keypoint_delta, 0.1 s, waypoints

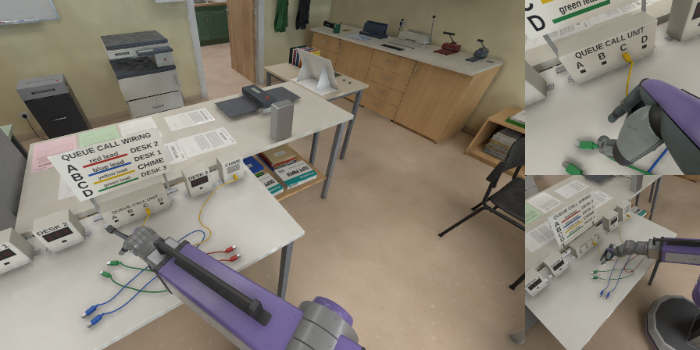R -478 752 463, -70 70 -15, 8 29 95, 9, tips 15 28 122, 15 67 123, 7 37 87, -8 31 78, -18 32 70. Base. Camera 828, 0 66 75, 100 0 0

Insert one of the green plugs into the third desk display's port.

R489504483517516502513511513t499501499i500500500m500500500r500500499l500500500 B500500500
